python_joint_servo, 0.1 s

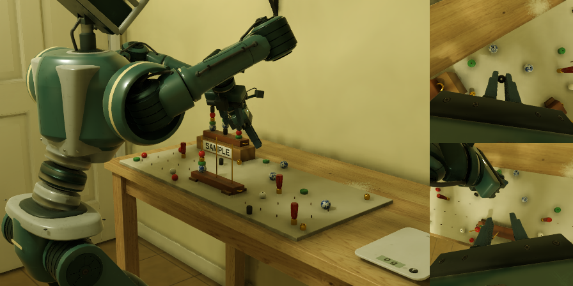R joints 118 24 -113 113 -99 58 69, 472 -16 204, 46 20 -86, 41 -91 1, 36. L joints 97 20 -112 77 -86 43 13, 607 23 104, 36 -35 -86, -70 -71 -1, 15. Torso joints 326. Base. Camera -619 -1265 590, 61 75 -26, 77 -63 -1
right.servo_j([2.067, 0.416, -1.966, 1.969, -1.727, 1.004, 1.204])
right.gripper.move(0.036)
left.servo_j([1.691, 0.347, -1.952, 1.341, -1.505, 0.752, 0.235])
left.gripper.move(0.015)
torso.move(0.326)
base.move(0.000, 0.000, 0.000)

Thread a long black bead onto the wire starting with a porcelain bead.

right.servo_j([2.028, 0.548, -2.014, 1.953, -1.759, 0.963, 1.083])
left.servo_j([1.777, 0.410, -1.996, 1.533, -1.600, 0.763, 0.464])
left.gripper.move(0.011)
